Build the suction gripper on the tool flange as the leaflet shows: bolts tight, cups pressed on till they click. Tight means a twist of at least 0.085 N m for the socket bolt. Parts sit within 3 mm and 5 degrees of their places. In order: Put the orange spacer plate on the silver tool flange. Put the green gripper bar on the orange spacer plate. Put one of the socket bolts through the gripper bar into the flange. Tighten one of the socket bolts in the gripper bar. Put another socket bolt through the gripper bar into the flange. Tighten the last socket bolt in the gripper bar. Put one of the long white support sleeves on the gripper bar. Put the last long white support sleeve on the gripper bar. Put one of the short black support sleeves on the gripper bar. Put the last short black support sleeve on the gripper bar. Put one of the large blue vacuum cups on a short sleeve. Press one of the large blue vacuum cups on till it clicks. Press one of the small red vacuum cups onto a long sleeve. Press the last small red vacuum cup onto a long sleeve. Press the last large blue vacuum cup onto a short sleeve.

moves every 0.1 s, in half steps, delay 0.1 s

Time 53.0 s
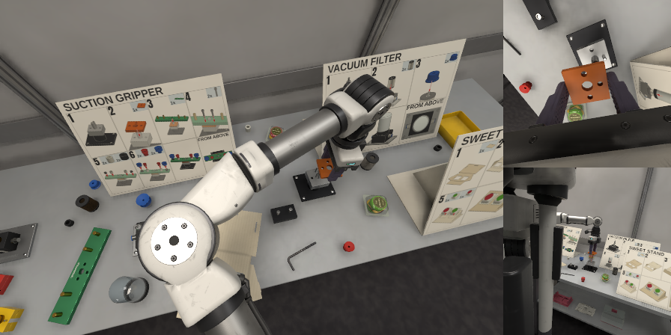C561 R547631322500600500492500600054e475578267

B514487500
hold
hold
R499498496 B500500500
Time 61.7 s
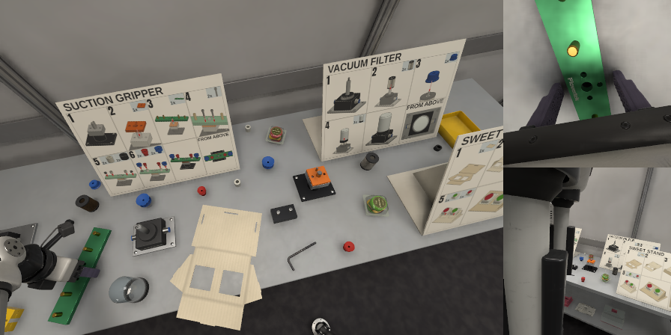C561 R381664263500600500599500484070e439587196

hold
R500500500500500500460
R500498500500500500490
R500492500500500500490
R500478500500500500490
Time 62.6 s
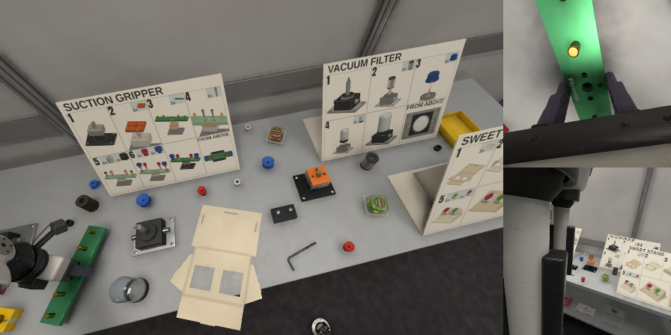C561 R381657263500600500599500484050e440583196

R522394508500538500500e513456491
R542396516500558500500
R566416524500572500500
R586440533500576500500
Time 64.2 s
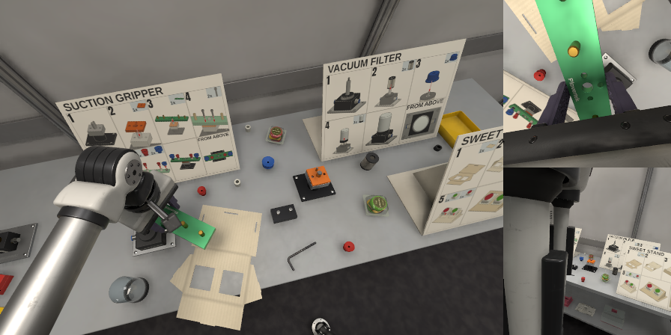C561 R454629290499600500444500417050e443570201

R610500542500578498500
R612500544500578500500
R612500544500578500500
R610500542500578500500
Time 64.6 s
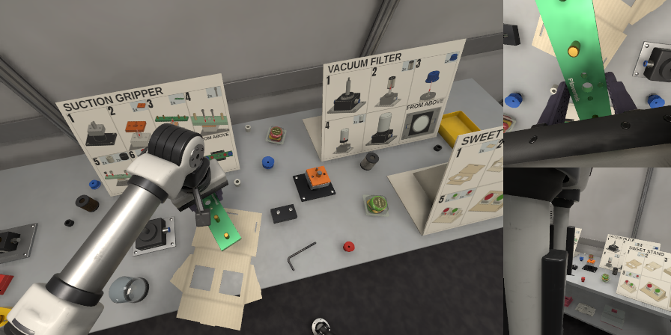C561 R474630298499600500412499453050e442572212

R610498542500576498500
R610498542500576500500
R612500544500578500500
R612500542500578500500
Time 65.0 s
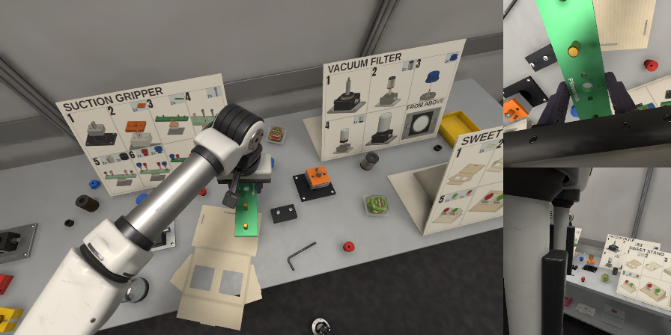C561 R496630306499600500400499507050e446573231

R612500542500578498500
R610500542500578498500
R608500543500576500500
R601500540500570500500
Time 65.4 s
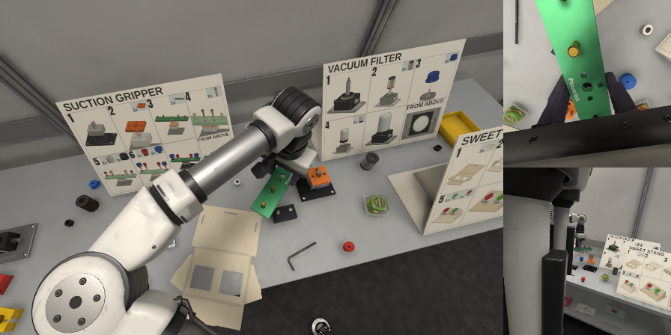C561 R519631315499600500420500560050e454576252

R590500534502562500500
R577504528502554498500
R559518521500548498500
R542536516500544500500
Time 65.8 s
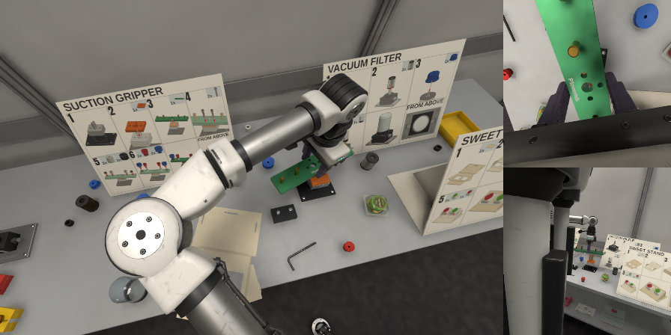C561 R539631322499600500455499589050e466578267

R524544510500534500500
R511538504500520500500
R502524500
R500510500
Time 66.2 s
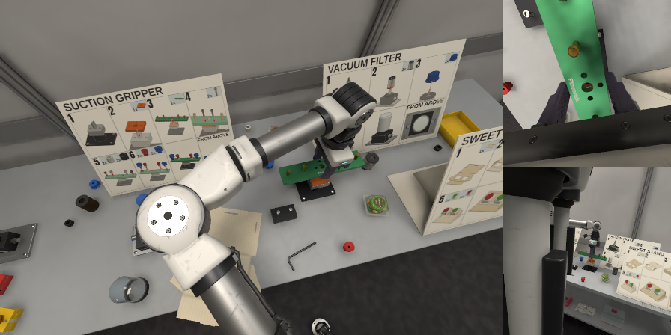C561 R545639324499600500478500598050e470583273

hold
hold
hold
R499504494500502500500
R499512492
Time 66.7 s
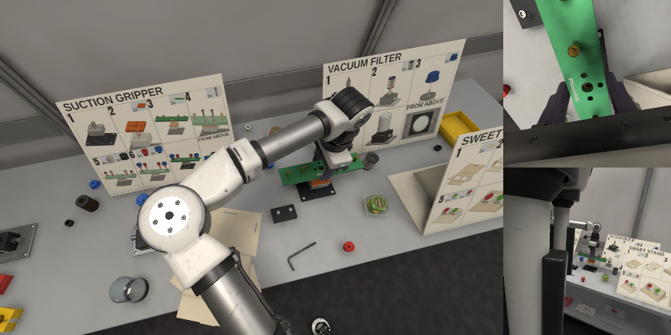C561 R545641324499600500478500598050e470584273

R499518494
R500518498
R500520498
R500522500
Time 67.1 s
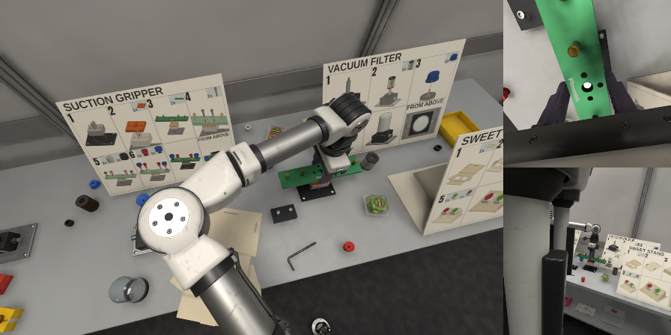C561 R544645323499600500479500598050e469586273

R500514500
hold
R500502498500500500500
hold
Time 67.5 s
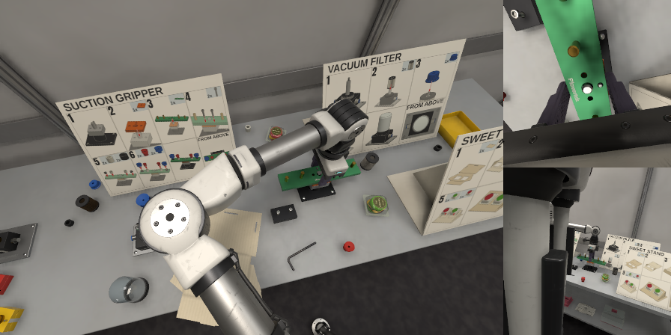C561 R544647323500600501479499598050e469587273

hold
R500504500500500500511
hold
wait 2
R500502500
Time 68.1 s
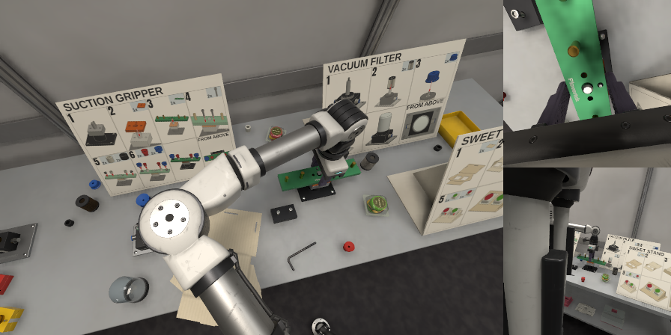C561 R544647323500600501479499598052e469587273

hold
R500496500e500508502
R500488500
R500474500500498500500
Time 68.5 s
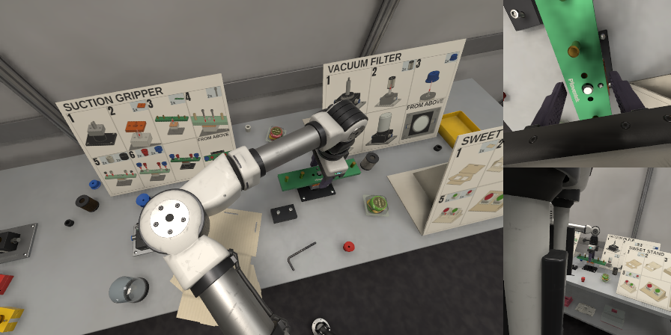C561 R544647323500600501479499598061e469587273

R498456498500486500500
R493442493500472500465
R482442481500450500500
R472452469500432500500
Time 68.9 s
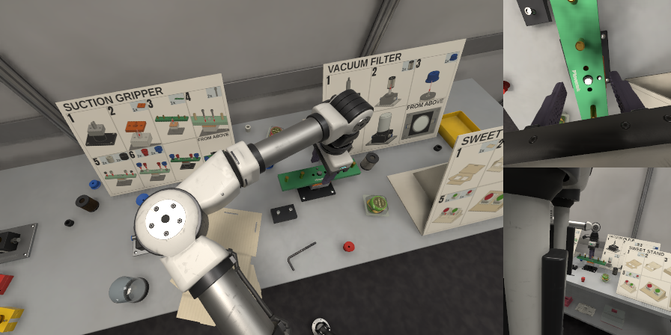C561 R543638322500600501466499594061e468582270

R462472458500422500500
R455490454498420500500
R452506450498420500500
R453512448500422500500
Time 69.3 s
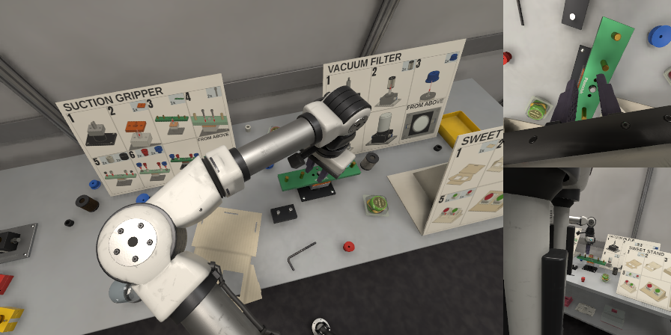C561 R537633315500600501426499568026e462577263

R453516448500422500500
R456520451500422500500
R464532462500424500500
R474544472500430500500
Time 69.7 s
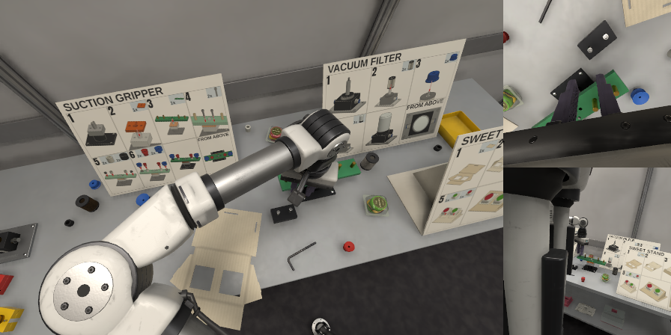C561 R526637304500600501401500512026e453573248

R485544487498448500500
R495534495498470500500
R500518500500488500500
hold
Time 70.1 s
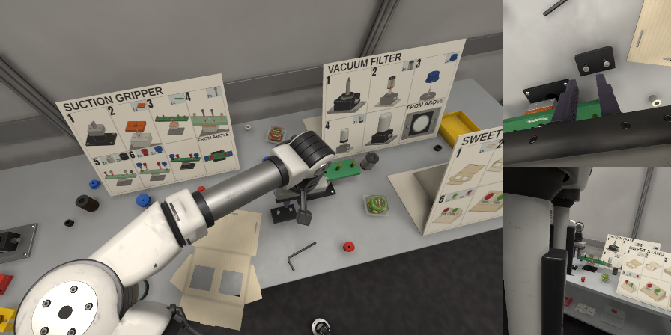C561 R523645301500600500402500480026e452574247

hold
R500512500500498500500
R502526500500496500500
R502540498500494500500
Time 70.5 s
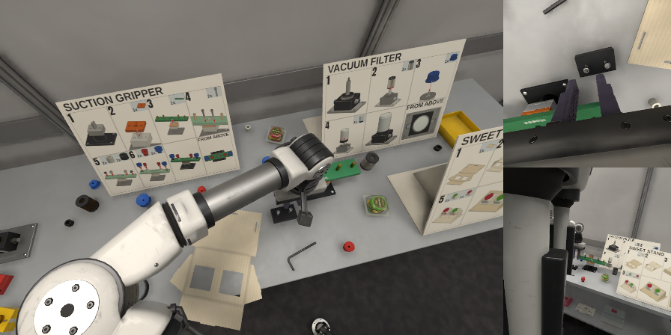C561 R523646301500600500402500479026e452574247

R502546498500492500500
R502542500
R502532500
R500516500
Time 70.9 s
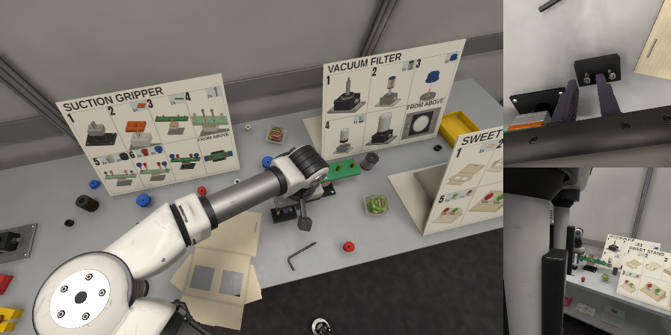C561 R524654301500600500403500474026e452578249

R500506500500500500474
hold
R500500500
hold
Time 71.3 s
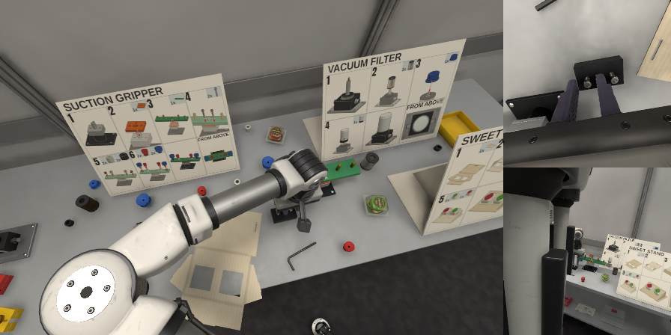C561 R524657301500600500403500474025e452579249

hold
hold
R500498500
R500488500
R500474500
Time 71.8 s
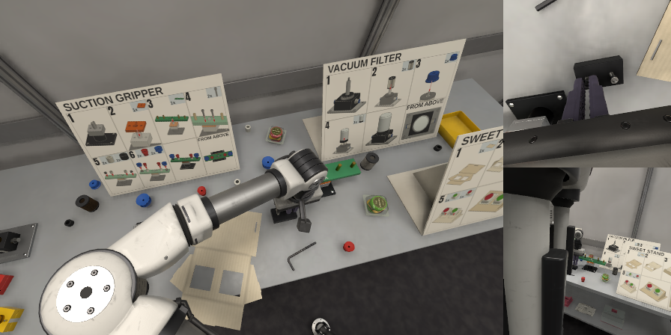C561 R524656301500600500403500474008e452578249

R500460500
R500450500500498500500
R502442502500488500500
R505438507500476500500
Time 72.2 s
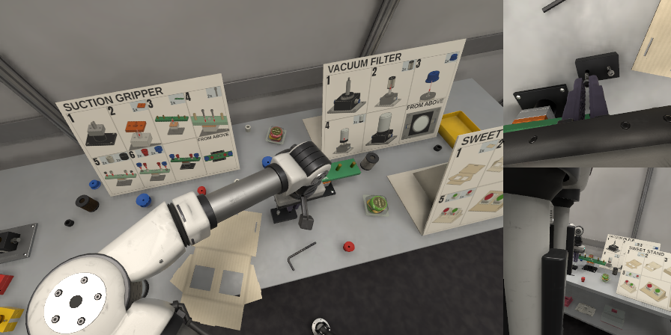C561 R524649301500600500403500474008e452575247

R518442519500456500500e514478512
R530452529500440500500e521500535
R542464541500428500500e532498549
R547470546500424500500e537500556
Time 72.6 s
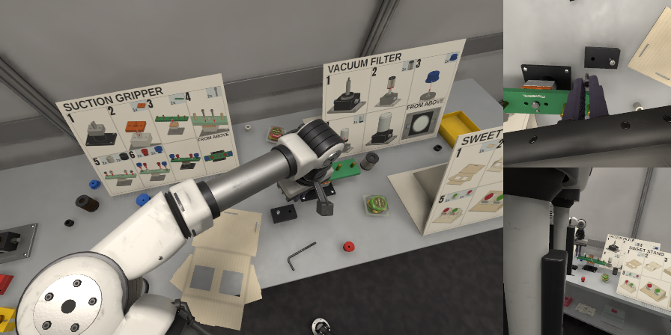C561 R527637304500600500415500448008e455571250

R550472548500422500500e539506558
R552472547500422500500
R550472548500422500500e549492552
R550472548500424500500e546500550
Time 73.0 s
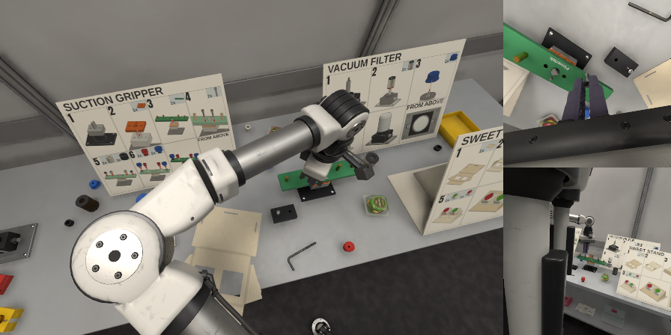C561 R537631313500600500455500411008e463570261

R543476543502432500500e542498541
R537482536502442500500
R527494525500454500500
R520508519500462500500
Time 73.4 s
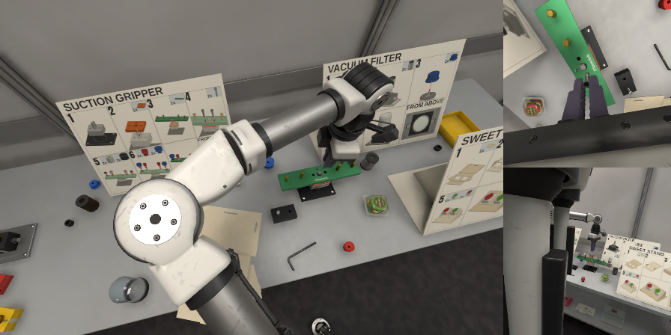C561 R546626322500600500502500400008e472569269

R512526512500472500500
R505536505500482500500
R502536500500490500500
R500530498
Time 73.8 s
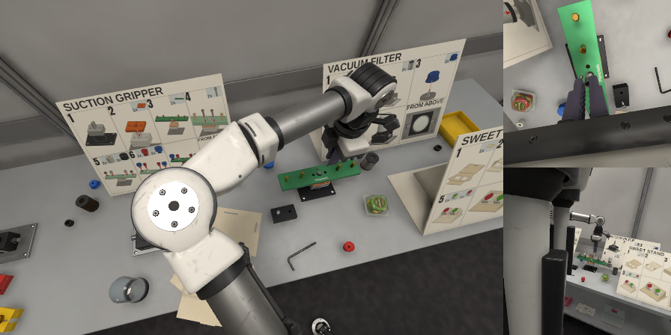C561 R549630325500600500523499403008e476569272

R500518500
hold
hold
hold
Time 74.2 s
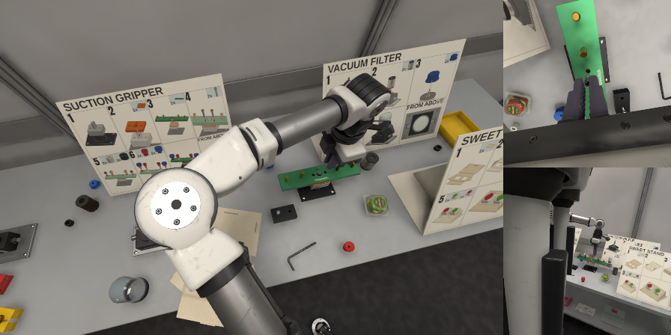C561 R549634325500600500525500403008e475570273

R499508496
R501516496
R501518496502500502500
R500518500
R500522500
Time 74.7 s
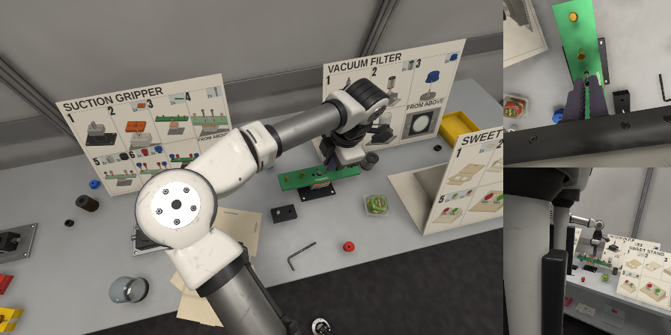C561 R549637324500600500525500403008e475571273

R500526500
R498526500
R498524500
R498516500
